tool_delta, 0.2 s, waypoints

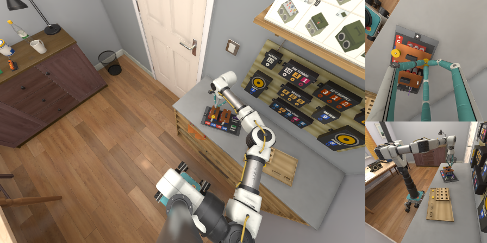R 253 941 543, 0 100 0, 51 0 86, 9, tips 0 -12 200, 8 7 200, -9 5 200. Base. Camera 1045, 0 92 40, 100 0 0

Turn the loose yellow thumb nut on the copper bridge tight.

R500500500500500500501t500501500i502501501m499500501 B500500500
